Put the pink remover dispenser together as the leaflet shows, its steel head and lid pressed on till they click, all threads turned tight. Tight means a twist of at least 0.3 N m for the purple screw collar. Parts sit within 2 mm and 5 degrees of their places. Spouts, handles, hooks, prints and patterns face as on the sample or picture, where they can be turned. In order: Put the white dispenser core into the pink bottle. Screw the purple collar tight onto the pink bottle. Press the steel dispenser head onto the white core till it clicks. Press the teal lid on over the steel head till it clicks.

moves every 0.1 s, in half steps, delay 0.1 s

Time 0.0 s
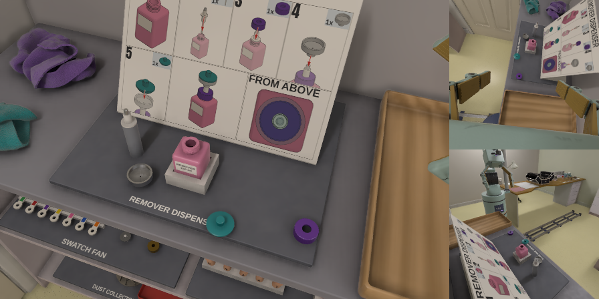C550 R560574328456587522532492595176e667420258

hold
R494500505
R482502513501498502485
R466506522500496504500
R452514529499494507479
R443518533497492508500
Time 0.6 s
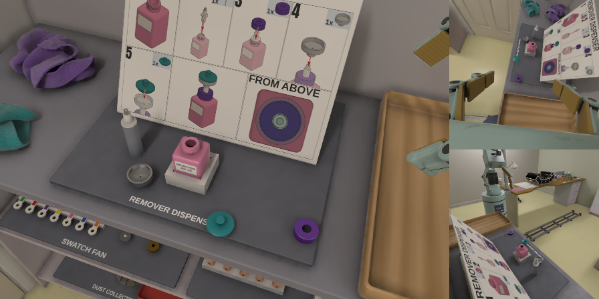C550 R555575331455586521530492595158e664421261

R437522535498492510476
R432524538499492512500
R425528543501492511500
R414530548501492511481
R407534551501492511500
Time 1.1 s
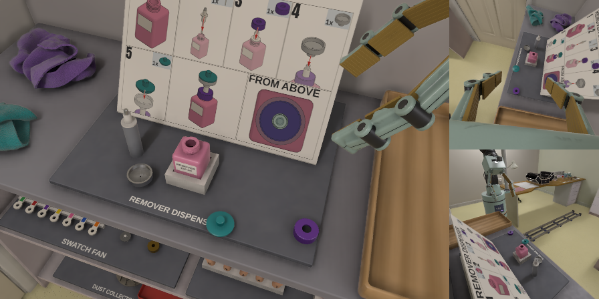C550 R538582341448584516523496597125e648425275

R404538555499492512472
R402540556500494513500
R402538556501494513476
R403538553501494513500
R402540556501494513480
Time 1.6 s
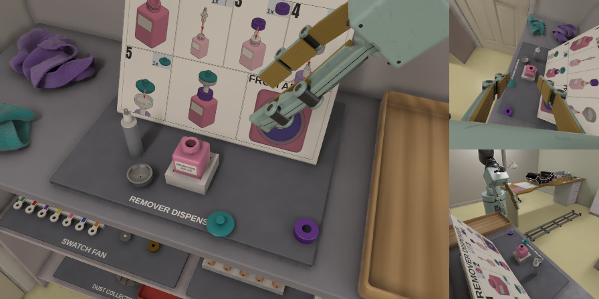C550 R511594356440579511516499599075e622438297

R402540556501494513500
R403540553501494513486
R402542554501494513500
R403544553502494514493
R403544553502494514500
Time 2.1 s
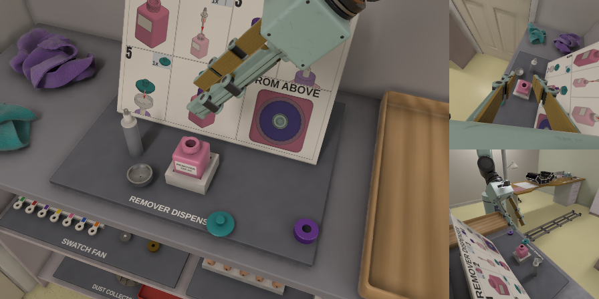C550 R490604368435576507511500599048e607451310

R403546551502494514500
R403548551501494517500
R407550547502492519500
R416548543502492519500
R433540531502492519500
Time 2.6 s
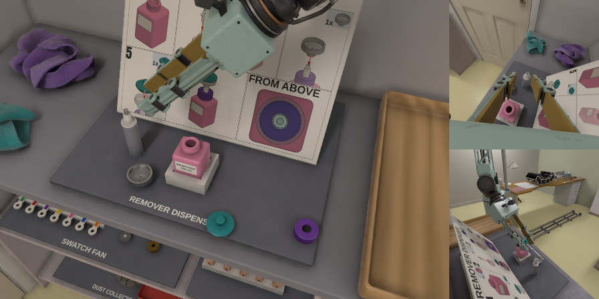C550 R466617381427569502504501600046e590471325

R455530516502496514500
R477518506502498510500
hold
hold
R500500500
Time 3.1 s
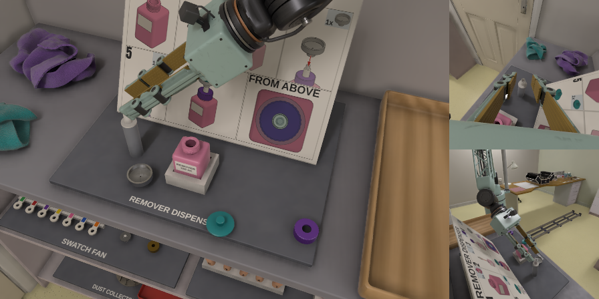C550 R458623384422563500500500600046e583482333

hold
hold
hold
hold
hold
R495510498
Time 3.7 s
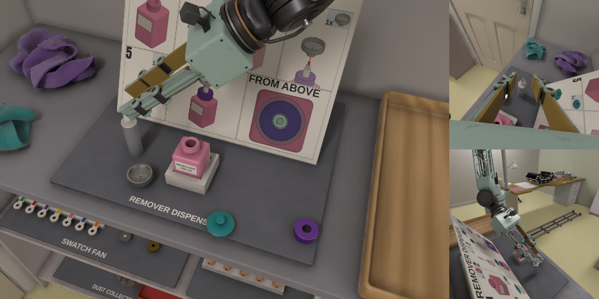C550 R458623384422563500500500600046e583482333

R488522499
R481534498
R479536498
R484530499
R487520500
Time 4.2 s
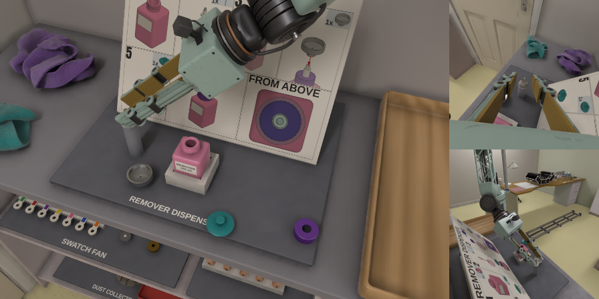C550 R454630384422563500500500600046e579488334

R496508500
hold
R500502500
R500500500500500500465
hold
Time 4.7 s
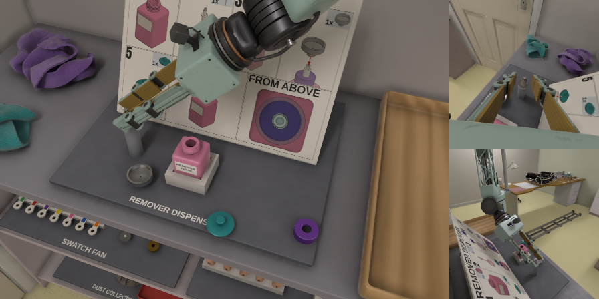C550 R453631384422563500500500600046e578489334

R500500500
hold
hold
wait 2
R500500500500500500496
R500500500500500500505
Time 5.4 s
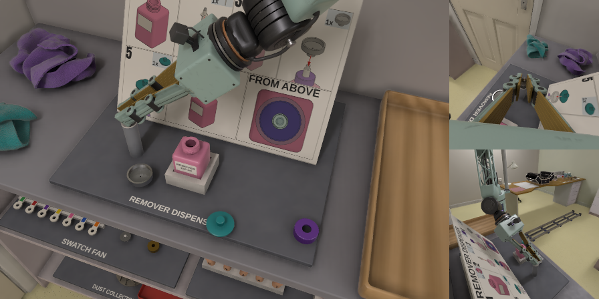C550 R453631384422563500500500600014e578489334

hold
hold
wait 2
R500486500
R500470500
R500440500
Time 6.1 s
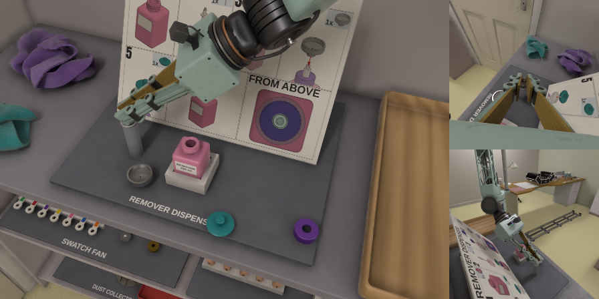C550 R453629384422562500500500600014e579487334

R500418500
R500402500
R504400498500500500500
R518418492
R538436482500502500500
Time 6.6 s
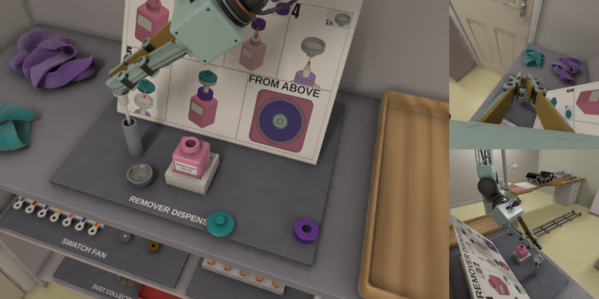C550 R454607383422563501501500600014e587474327

R566452472498504501500
R588466462498504501500
R603478457500504500500
R603494455499504498500
R585516461
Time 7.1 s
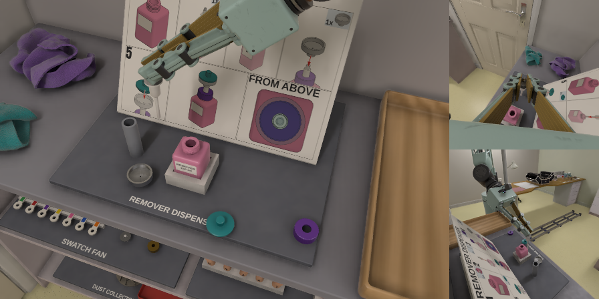C550 R476598374421561506506499600014e601458318

R565532470496500495500
R535540484497500497500
R515534493
R502522499
R500510500
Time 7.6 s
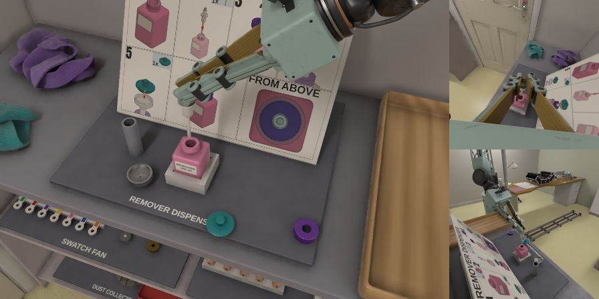C550 R485605370422562505507500600014e603458319

R502502499
hold
hold
hold
hold
hold
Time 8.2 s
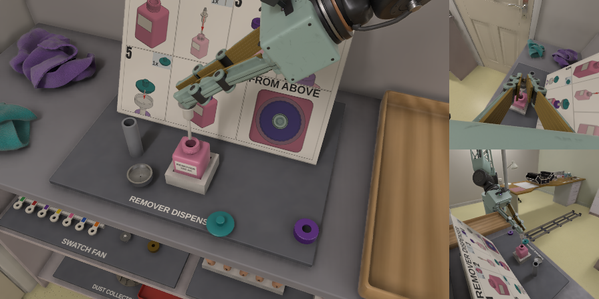C550 R485606370422562505507500600014e603458319

R500510500
R502522499
R500544500
R500558500
R500566500
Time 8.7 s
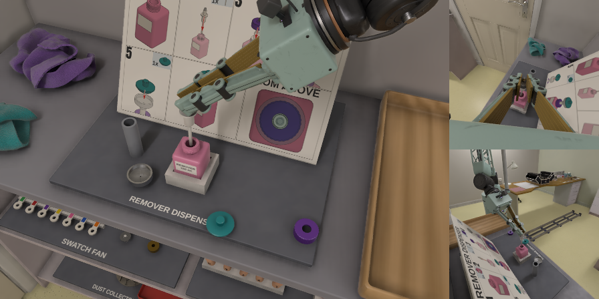C550 R485612370422562505507500600014e601460321

R500562500
R502552499
R500546500
R500540500
R500536500
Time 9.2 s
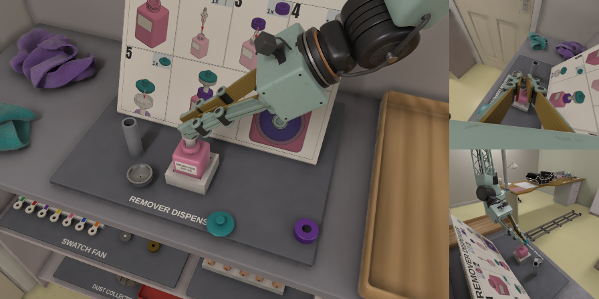C550 R485626370422562505507500600014e594469327

R500530500
R500520500500500500519
hold
R500504500
hold
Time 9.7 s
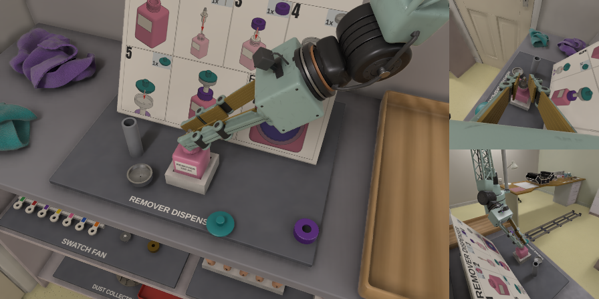C550 R485631370422562505507500600033e591473330

hold
hold
R506492499505496497500
R514484498515488493504
R524478491535470484500
R533480485553450476509
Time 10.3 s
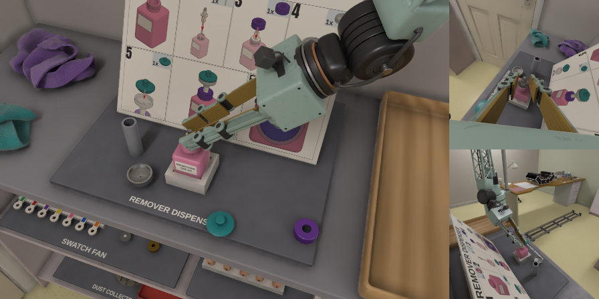C550 R487630370423563505503496600033e592472329

R544488476567432469500
R554496469572422465507
R563506460571416463500
R570512455567412463505
R578520449558410464500
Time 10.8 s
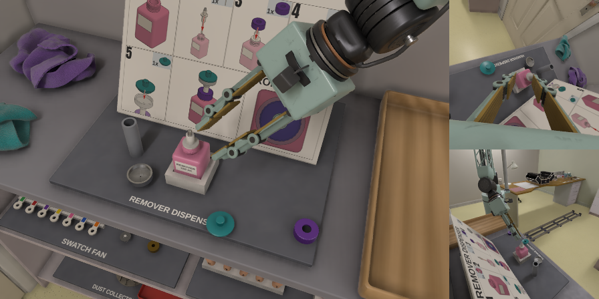C550 R498627363438578504444452568049e598461320

R579524446552410465504
R577528447544414467500
R570528450539420469503
R564530453531424471500
R559530455525428473500
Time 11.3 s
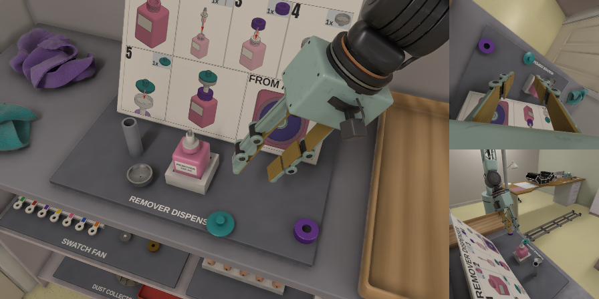C550 R517632351458591503410459485062e600455311

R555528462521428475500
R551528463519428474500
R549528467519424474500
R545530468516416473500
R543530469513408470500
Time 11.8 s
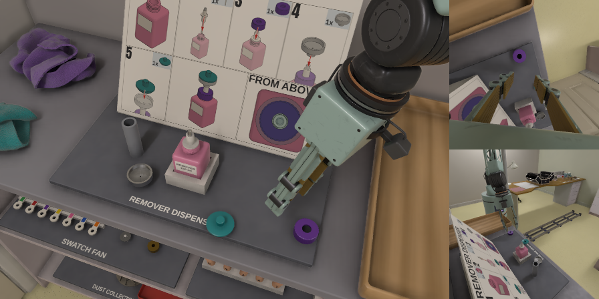C550 R530639342476597502435485426062e598454306

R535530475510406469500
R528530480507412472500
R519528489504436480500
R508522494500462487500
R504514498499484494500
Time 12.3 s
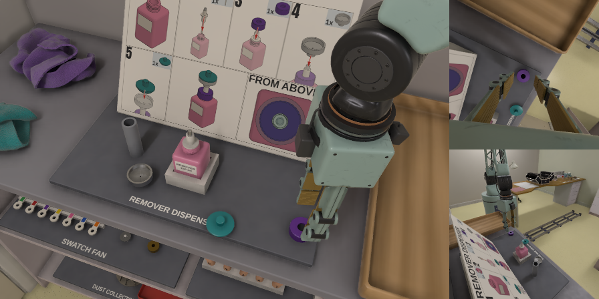C550 R538646336497600500502500400062e590459305

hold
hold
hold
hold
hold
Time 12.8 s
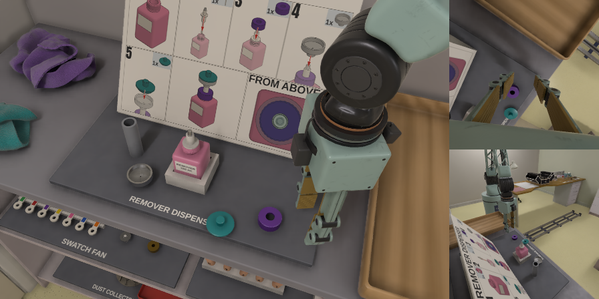C550 R538648336500600500509500400062e588460305

hold
R491498504500496500500
R477492508500488500500
R457488516500470500500
R444488521502452499500
R437496525502442499500
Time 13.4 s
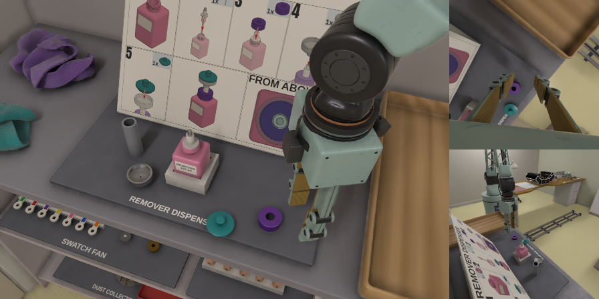C550 R532646338500600500524500403062e586462305

R439504521500442500500
R458512515500456500500
R482516508501476502500
R496514502502490504500
hold
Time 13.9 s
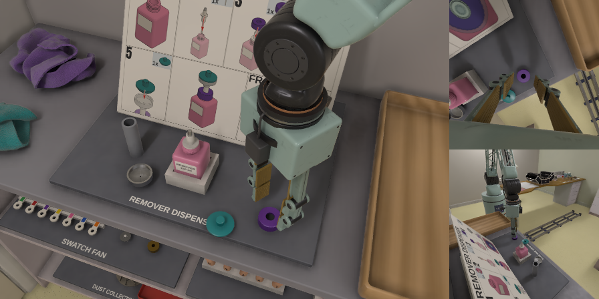C550 R522647342502600500557499418062e581468307

R500500500
hold
hold
hold
hold
R500510500
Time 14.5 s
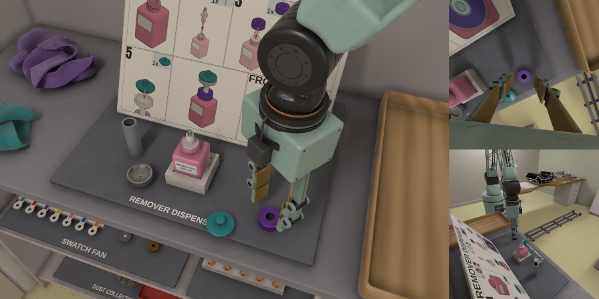C550 R522648342500600500558500419062e581467307

R500522500
R500534500
R501536502
R500530500
R500520500
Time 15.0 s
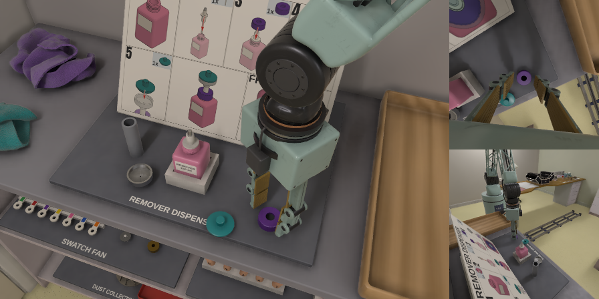C550 R522654342500600500558500419062e578471309

R500510500
hold
hold
R500498500500500500477
hold
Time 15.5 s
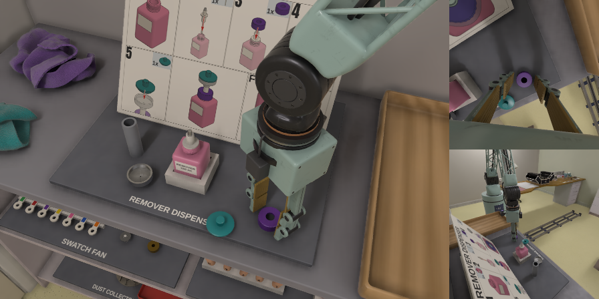C550 R522657342500600500558500419062e576473310

R500500500
hold
hold
hold
hold
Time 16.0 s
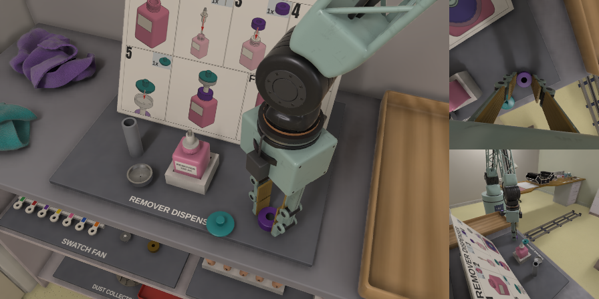C550 R522657342500600500558500419043e577473310

R500500500500500500492
hold
hold
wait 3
R498490501500496500500
R496478502500490500500
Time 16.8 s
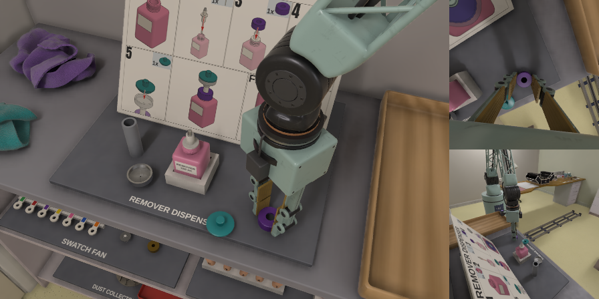C550 R522657342500600500558500419043e577473310

R490460507500472500500
R481446515500452500500
R466434527499436498500
R452430535499430498500
R440430543499432498500
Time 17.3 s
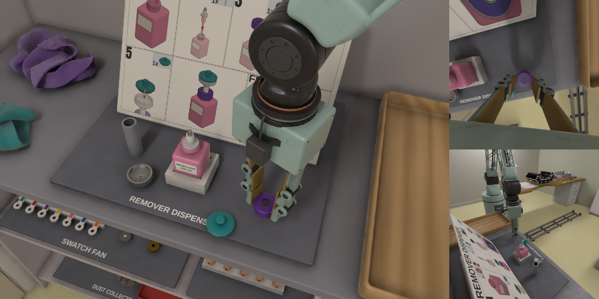C550 R517644346500600500584500446043e581468308

R436430547500436500500
R430430550501438502500
R428434550501438502500
R428438550501436502500
R428444553501434502500
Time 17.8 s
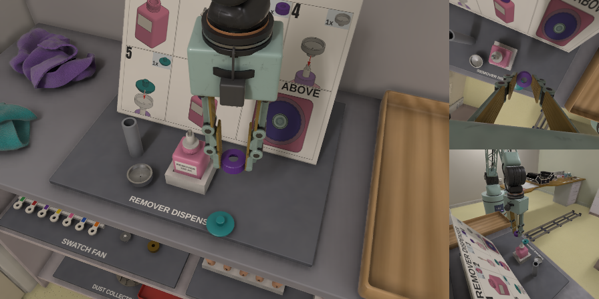C550 R500626358501600499600499501043e579471310

R431452551502430504500
R438464546502428504500
R450486536502428504500
R463504526501434502500
R480520514501454502500
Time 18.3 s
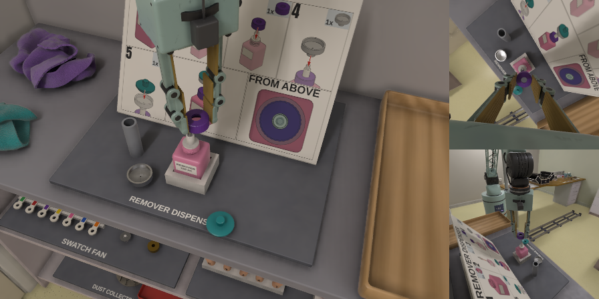C550 R485616369501600499580499559043e573479315

R492522506502478504500
R498514501502492504500
R500506500
hold
hold
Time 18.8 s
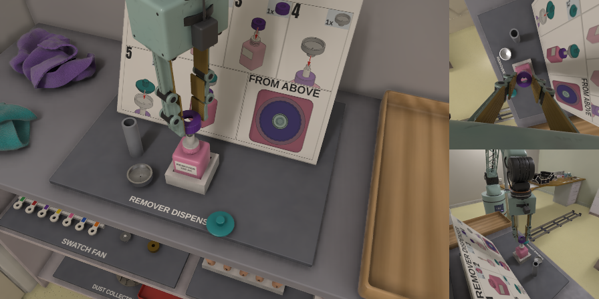C550 R483620371500600500570500572043e572480316

hold
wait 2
R499510498
R499518498
R499528498
R500530500
